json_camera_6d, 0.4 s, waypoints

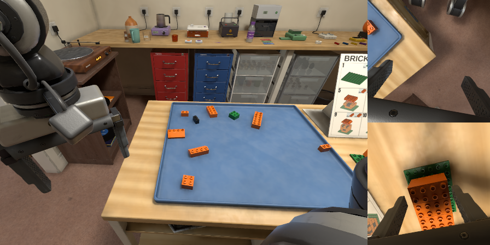R 651 84 473, -1 77 63, -14 63 -77, 71. L -158 70 275, 0 78 62, -84 34 -43, 110. Base. Camera 1224, 0 -78 -62
{"right": {"position": [0.651, 0.084, 0.473], "rotation": [0.990, 0.098, -0.098, -0.138, 0.626, -0.767], "gripper": 0.071}, "left": {"position": [-0.158, 0.070, 0.275], "rotation": [0.548, 0.522, -0.653, -0.836, 0.342, -0.429], "gripper": 0.110}, "base": [0.000, 0.000, 0.000]}

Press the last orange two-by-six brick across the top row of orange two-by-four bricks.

{"right": {"position": [0.539, 0.027, 0.526], "rotation": [0.962, -0.162, 0.222, 0.274, 0.605, -0.747], "gripper": 0.071}, "left": {"position": [-0.158, 0.070, 0.275], "rotation": [0.549, 0.522, -0.653, -0.836, 0.342, -0.429], "gripper": 0.110}, "base": [0.000, 0.000, 0.000]}
